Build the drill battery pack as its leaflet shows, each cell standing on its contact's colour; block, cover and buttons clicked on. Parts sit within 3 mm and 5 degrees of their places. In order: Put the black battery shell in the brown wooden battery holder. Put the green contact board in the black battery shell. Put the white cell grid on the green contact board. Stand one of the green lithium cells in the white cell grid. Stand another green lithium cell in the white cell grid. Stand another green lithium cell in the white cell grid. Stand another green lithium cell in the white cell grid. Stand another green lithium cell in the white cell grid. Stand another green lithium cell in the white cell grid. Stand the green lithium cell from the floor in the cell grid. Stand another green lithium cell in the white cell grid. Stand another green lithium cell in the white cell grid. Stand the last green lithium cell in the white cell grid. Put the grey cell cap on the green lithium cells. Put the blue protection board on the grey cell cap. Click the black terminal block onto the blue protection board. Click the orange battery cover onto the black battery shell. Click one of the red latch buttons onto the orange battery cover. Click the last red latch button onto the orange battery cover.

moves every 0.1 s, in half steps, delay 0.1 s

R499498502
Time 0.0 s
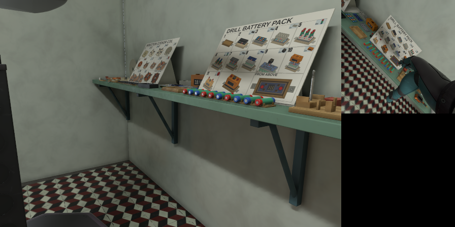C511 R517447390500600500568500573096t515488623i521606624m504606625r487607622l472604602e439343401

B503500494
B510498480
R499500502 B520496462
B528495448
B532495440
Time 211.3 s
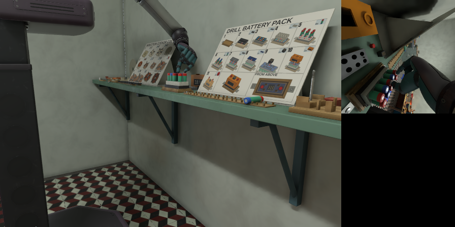C511 R512505511459577451575497434014t515527624i516566625m506545563r490543556l478542551e450404527

R498484499
R502472491503500500500
R510472460511502488500i500501500m500499503r500498502l500499502
R522484421521504476500m500500506r500499504l501497503
R531492390529508465500m500500506r500498507l501498505
R536496377534508458500m500500503
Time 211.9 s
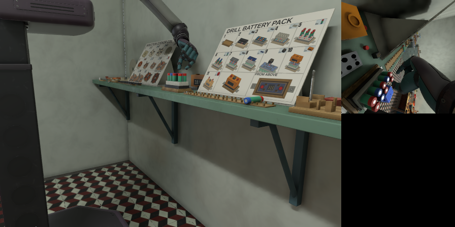C511 R514501506463582455574497433014t515527624i516567625m506544566r490542558l478540553e448398525

R538498371535508457500i499500500m500498504r500500504l500500502
R538500371535508457500m500499504r500500502l500500502
R536502369534508455500m500499504r500500502
R538504371534508455500l500500502
R535508371534508455500m500500502r500500502
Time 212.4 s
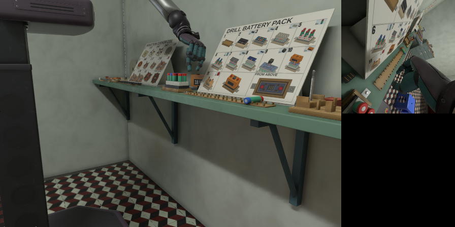C511 R523502480490597480568492427014t515527624i515567625m506543573r490541564l478539558e449388521

R537512372535508457500r500499501
R535518371535508457500l501500501
R538520371535508457500
R537526372534508455500e605564444
R535530374534508455500e612574429
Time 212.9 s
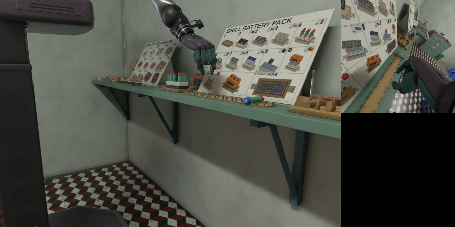C511 R532505453521598505561491421014t515527624i515567625m507543574r490540566l479539559e462393515

R534534375534508455500e612582415
R534536375534506458500e612584392
R537536375534506458500e605586374
R535538378534506458500e593588365
R532534391532508461500e572578372
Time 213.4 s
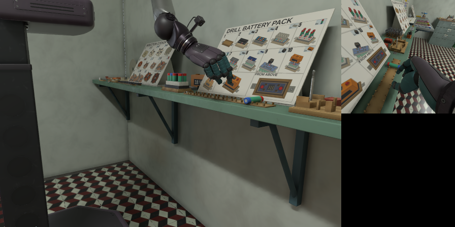C511 R541512427551582526554494416014t515527624i515567625m507543574r490540566l479539560e486410495

R525530411527506468500e551570390
R515520444516504479500e533544427
R506510472e513520462
Re504504488
R498498499501500498500
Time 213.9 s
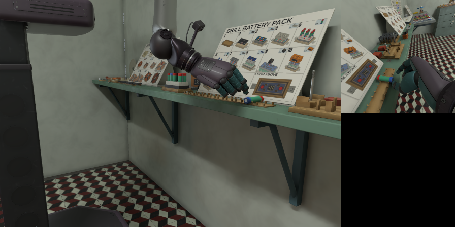C511 R547517411567565536549497413014t515527624i515567625m507543574r490540566l479539560e497422474

hold
hold
R500500500
hold
hold
R509512504
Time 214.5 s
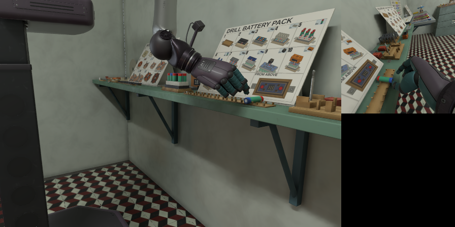C511 R547517411568564536549497413014t515527624i515567625m507543574r490540566l479539560e497422474

R522526511500498500500
R529536515500496500500
R529536515e498532506
R518524509e498524506
hold
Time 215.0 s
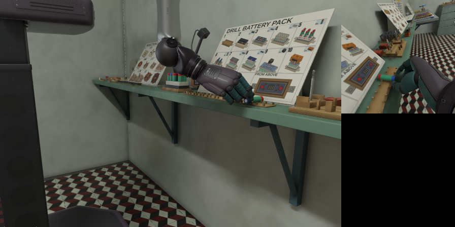C511 R552522413567564538551498414014t515527624i515567625m507543574r490540566l479539560e497426473

hold
Rt499505500i500495500
hold
Rt500505500i501494500
Rt500499500i501494500
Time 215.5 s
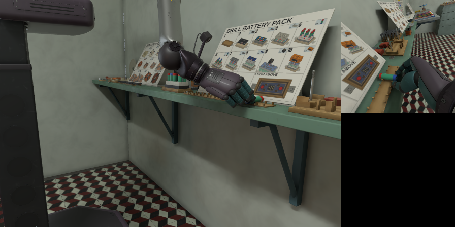C511 R553524413567564538551497414009t515530624i515564626m507543574r490540566l479539560e497428474

Rt500502499i500497499
Rt501508498i501493498m500500498r500500499l500500499
Rt502515496i502489496m500500497r500500497l500500497
Rt502516495i502487495m500500497
Rt501516495i502486495m500500497r500500497l501500497
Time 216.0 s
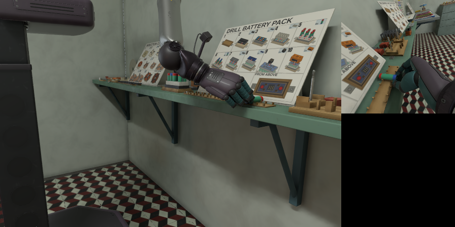C511 R553524413567564538551497414005t515532624i516560625m507543573r490540565l479539558e497428474

Rm500500497r500500497l501501498
Rm500500497l501501498
Rm500500497r500500497l500500498
hold
Rt502515495m500500497r500501497l500500498
hold
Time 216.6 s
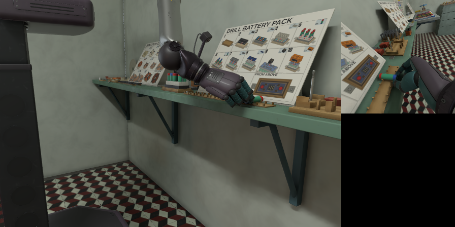C511 R553524413567564538551497414005t515532624i516560625m507544567r490540559l479539554e497428474

Rm500500497l500501498
Rm500500497r499501498
R496498502
Rm500501499r500501499l500501499
hold
Rr500502499
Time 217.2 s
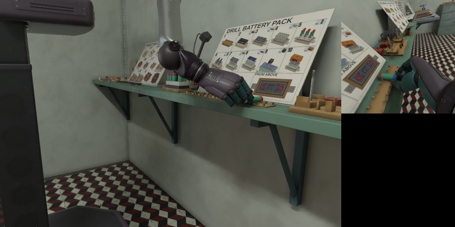C511 R553523413567564538551497414005t515533624i516560625m507544563r490541556l478541551e497428474

hold
hold
R500476500
R496456505497498500500
R484440531485488504500
R468440561470476507500e468464586
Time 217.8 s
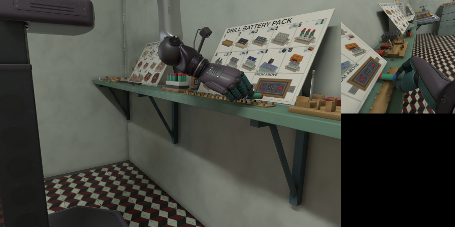C511 R552519414566565537551497414005t515533624i516560625m507545563r490543556l478541551e496425475

R459438587457468510500e449470617
R455436599452464511500e433476628
R453436602450462510500e422474626
R450438603450462510500e410474622
R449440604450462510500e397472620
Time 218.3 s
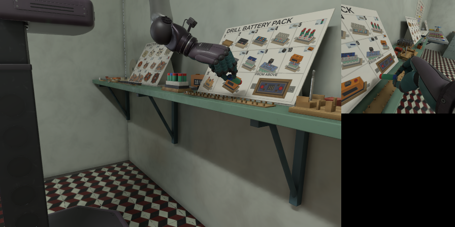C511 R543507433552580528571476434005t515533624i516560625m507545563r490543556l478541551e486417497

R449440607449462511500e382468616
R448446609449460511500e371472608
R449450610449460511500e358478598
R448458609447460510500
R449462610447460510500
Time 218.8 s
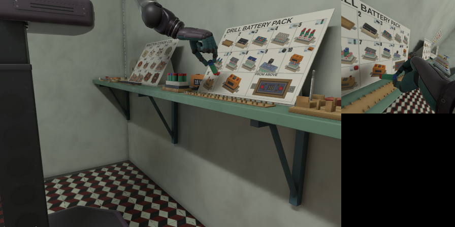C511 R532495456540592508588464470005t515533624i516560625m507545563r490543556l478541551e460411522

R448468609447460510500
R448474609448462513500e341480540
R448482609448462513500e343482529
R448486609448462513500e348484515
R447490610447460510500e362480500
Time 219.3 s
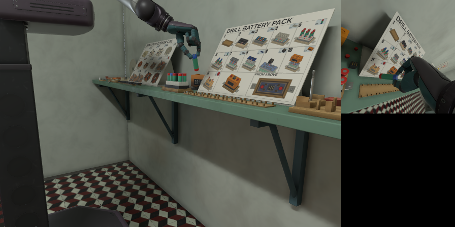C511 R520489479533593481594469511005t515533624i516560625m507545563r490543556l478541551e426407535

R447492610447460510500e374472490
R445494609448460513500e393462482
R447498606449462511500e415454476
R455504589456468509500e441462478
R464512568467474507500e464474485
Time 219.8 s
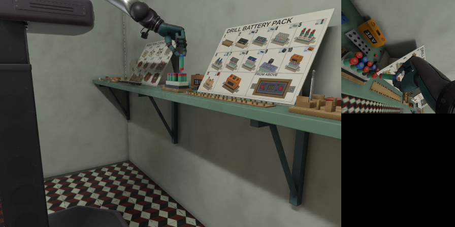C511 R510488500534584458589486544005t515533624i516560625m507545563r490543556l478541551e399401533

R478510539481484505500e480488493
hold
R498500503
R500498500500500500500
hold
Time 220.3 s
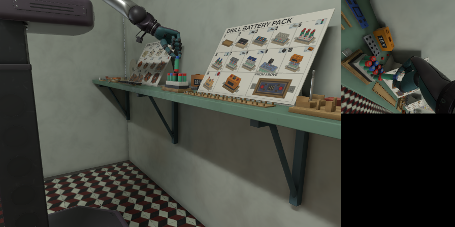C511 R506489509537578449583497556005t515533624i516560625m507545563r490543556l478541551e395398531

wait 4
R501500496
hold
hold
hold
R499502494501500498500
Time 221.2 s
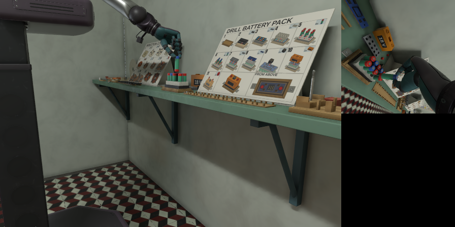C511 R506490509537578449583497556005t515533624i516560625m507545563r490543556l478541551e395398531

R500506493502500494500
R502520494
R501534496
R500544497
R500546497
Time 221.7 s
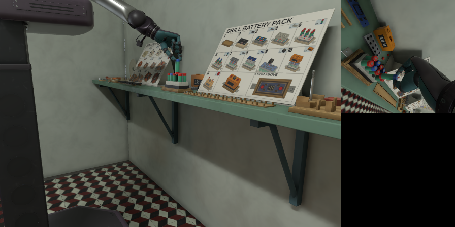C511 R506494508539577450583495556005t515533624i516560625m507545563r490543556l478541551e393405533

R500532497
hold
R500504497
hold
hold
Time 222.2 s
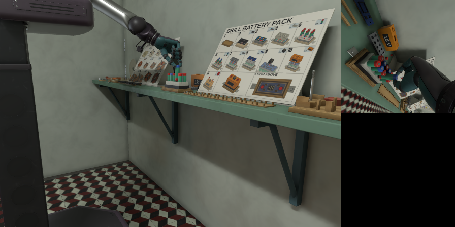C511 R506499508539577450583495555005t515533624i516560625m507545563r490543556l478541551e392412534

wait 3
R500500497
R500504497
R500506497
R500508497
R498508499
R498510499
